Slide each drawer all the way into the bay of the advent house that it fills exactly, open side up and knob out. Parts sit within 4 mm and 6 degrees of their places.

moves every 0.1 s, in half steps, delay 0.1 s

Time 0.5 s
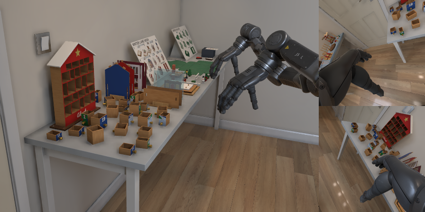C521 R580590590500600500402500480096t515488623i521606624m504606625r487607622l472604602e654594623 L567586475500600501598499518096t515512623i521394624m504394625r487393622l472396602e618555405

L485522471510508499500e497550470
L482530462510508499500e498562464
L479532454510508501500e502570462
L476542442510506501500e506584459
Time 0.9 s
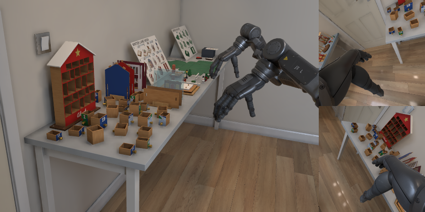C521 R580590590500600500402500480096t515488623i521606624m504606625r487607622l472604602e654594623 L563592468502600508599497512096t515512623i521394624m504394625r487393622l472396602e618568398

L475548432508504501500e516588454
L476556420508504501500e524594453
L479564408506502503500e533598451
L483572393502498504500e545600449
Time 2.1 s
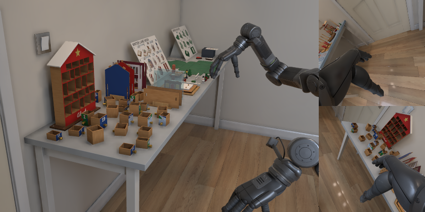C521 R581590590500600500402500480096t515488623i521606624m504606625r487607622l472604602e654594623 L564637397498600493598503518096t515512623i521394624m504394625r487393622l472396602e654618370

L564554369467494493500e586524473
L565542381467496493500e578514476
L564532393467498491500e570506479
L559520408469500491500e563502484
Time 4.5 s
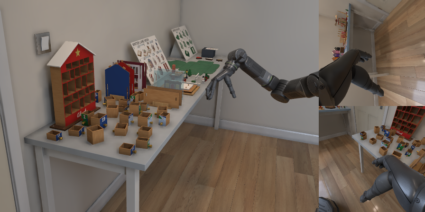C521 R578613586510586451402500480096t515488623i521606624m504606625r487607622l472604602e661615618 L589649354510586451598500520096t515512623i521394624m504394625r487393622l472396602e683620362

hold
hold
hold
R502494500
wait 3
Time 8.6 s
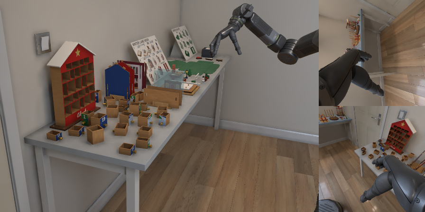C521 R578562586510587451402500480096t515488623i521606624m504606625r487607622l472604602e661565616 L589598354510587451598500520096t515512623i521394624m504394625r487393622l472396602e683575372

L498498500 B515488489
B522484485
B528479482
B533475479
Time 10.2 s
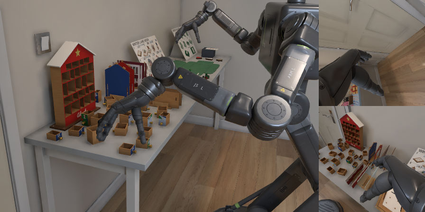C521 R540562673493587450401500514096t515488623i521606624m504606625r487607622l472604602e628565674 L472598450493587450599500486096t515512623i521394624m504394625r487393622l472396602e567575437

B554458464
B550460467
B548462468
B545465470
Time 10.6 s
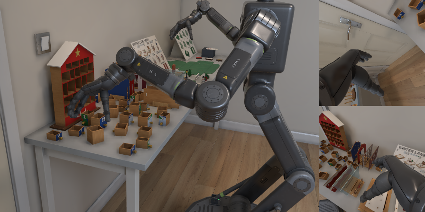C521 R534562702488587451403500524096t515488623i521606624m504606625r487607622l472604602e622565693 L444598487488586451597500475096t515512623i521394624m504394625r487393622l472396602e537575464

B540469473
B536472476
B531476480
B526480483
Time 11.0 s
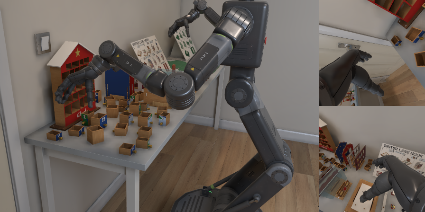C521 R532562722484586452405500531096t515488623i521606624m504606625r487607622l472604602e619565707 L426598515484586452595500468096t515512623i521394624m504394625r487393622l472396602e518575484

B520485487
B515489490
B509494494
hold
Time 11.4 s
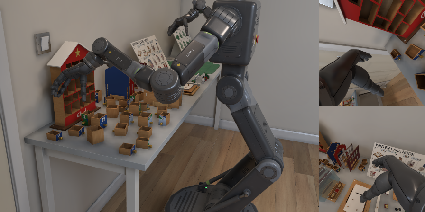C521 R532563731483586453406500534096t515488623i521606624m504606625r487607622l472604602e618565713 L419598527483586453594500466096t515512623i521394624m504394625r487393622l472396602e510575493

hold
hold
hold
hold
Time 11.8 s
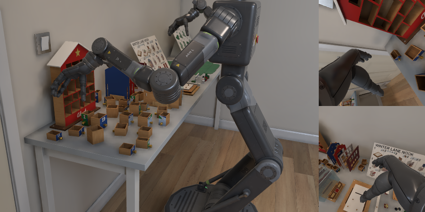C521 R532562730483587453406500534096t515488623i521606624m504606625r487607622l472604602e618565713 L420598526483587453594500465096t515512623i521394624m504394625r487393622l472396602e510575493

hold
hold
hold
hold
E504503
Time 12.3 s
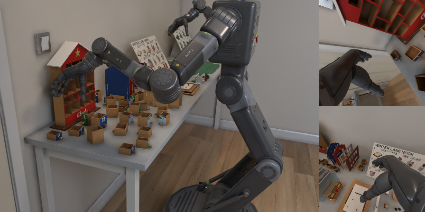C521 R532562730483587453406500534096t515488623i521606624m504606625r487607622l472604602e618565713 L420598527483586453594500465096t515512623i521394624m504394625r487393622l472396602e510575493

E523515
E554535
E588557
E612573
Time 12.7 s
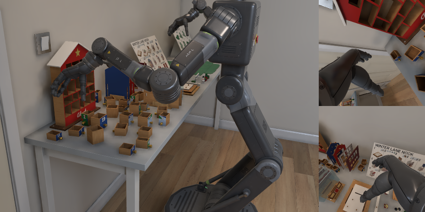C521 R532562730483587453406500534096t515488623i521606624m504606625r487607622l472604602e618565713 L420598527483587453594500465096t515512623i521394624m504394625r487393622l472396602e510575493

E618577
E605569
E576550
hold
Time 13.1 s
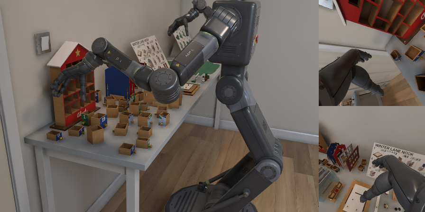C521 R532562730483587453406500534096t515488623i521606624m504606625r487607622l472604602e618565713 L420598527483587453594500465096t515512623i521394624m504394625r487393622l472396602e510575493

hold
hold
hold
hold
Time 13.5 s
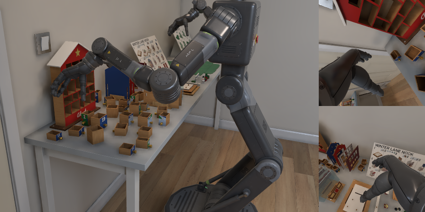C521 R532562730483587453406500534096t515488623i521606624m504606625r487607622l472604602e618565713 L420598527483587453594500465096t515512623i521394624m504394625r487393622l472396602e510575493

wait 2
Lm500501500
Li498500500m500515500r500508501l500501501
Li496500500m500547485r500538496l502520507
Li495500500m501555465r502563471l505552498
Lm502540454r502552450l507562471
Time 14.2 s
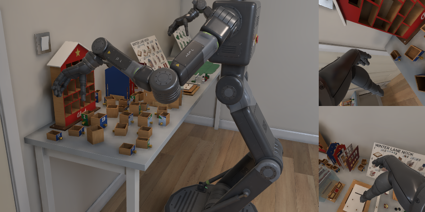C521 R532562730483587453406500534096t515488623i521606624m504606625r487607622l472604602e618565713 L420598527483587453594500465080t515512623i517394624m504440609r487435615l474421609e510575493

Li498500500m502516465r502525452l505540452
Lr501504474l502512464
Ll500499483
hold
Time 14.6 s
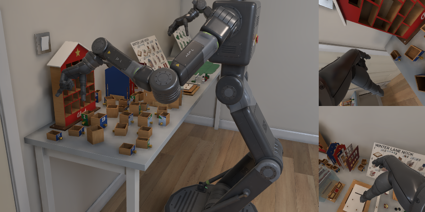C521 R532562730483587453406500534096t515488623i521606624m504606625r487607622l472604602e618565713 L420598527483586453594500465072t515512623i515395624m506456575r490460567l478461562e510575493

L500488508512502495500t500495501i500505501r500500499l500500497
L501470524533504488500t500489502i500511502
L502474550553506481500t500488501i500512501
L504504578567506473500t500487500i500513500
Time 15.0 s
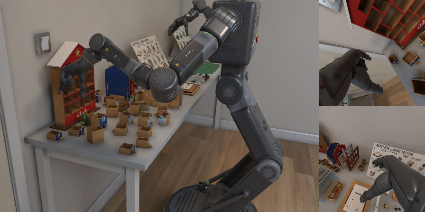C521 R532562730483587453406500534096t515488623i521606624m504606625r487607622l472604602e618565713 L420594532489595472593500463057t515502625i515405626m506456575r490460566l478461560e508574495

L505540598576508468500t500490500i500511500
L505564606576508468500t500489500i500511500
L503582600574508468500t500495500i500505500
L504596590570508467500t500496500i500504500
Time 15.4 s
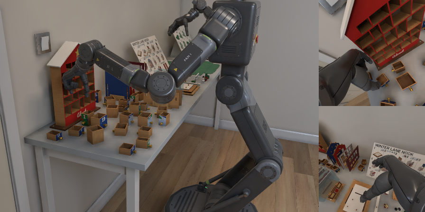C521 R532562730483587453406500534096t515488623i521606624m504606625r487607622l472604602e618565713 L422606555511597523591499458038t515490625i515418625m506456575r490460566l478461560e507582506

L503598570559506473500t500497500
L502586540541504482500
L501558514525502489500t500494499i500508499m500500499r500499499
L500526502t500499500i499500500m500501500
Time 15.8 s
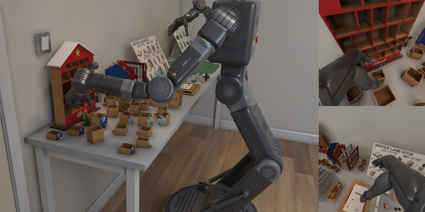C521 R532562730483587453406500534096t515488623i521606624m504606625r487607622l472604602e618565713 L423623567527581552589500454032t515486624i515422625m506456574r490460566l478461560e507586517

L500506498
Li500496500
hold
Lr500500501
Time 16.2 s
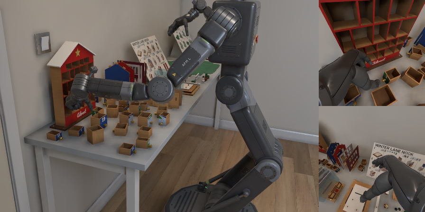C521 R532562730483587453406500534096t515488623i521606624m504606625r487607622l472604602e618565713 L423624567527581552589500454033t515486625i515420625m506457575r490459566l478461560e507586517

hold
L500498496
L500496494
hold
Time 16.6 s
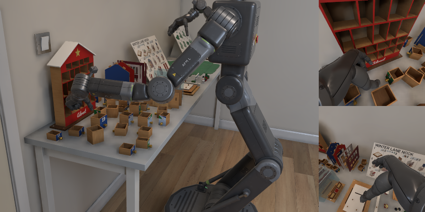C521 R532562730483587453406500534096t515488623i521606624m504606625r487607622l472604602e618565713 L423624567527581552589500454033t515487625i515420625m506457575r490459566l478461560e507586517

hold
hold
L513486513496496502500
L529476531492494506500
L550484552486492507500
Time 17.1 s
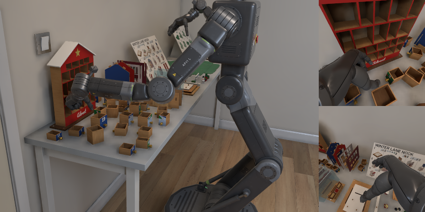C521 R532562730483587453406500534096t515488623i521606624m504606625r487607622l472604602e618565713 L424622568525582551590500456033t515487625i515420625m506457575r490459566l478461560e510588515

L559502565486490507500
L550524552488492505500
L529532531492494504500
L510524510
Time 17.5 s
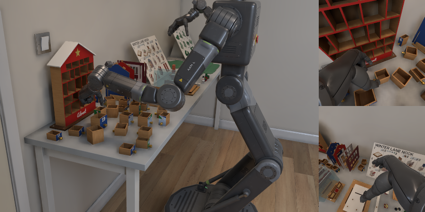C521 R532562730483586453406500534096t515488623i521606624m504606625r487607622l472604602e618565713 L434624579518588544592500461033t515487625i515420625m506457575r490459566l478461560e518594516

L502510502
hold
hold
hold
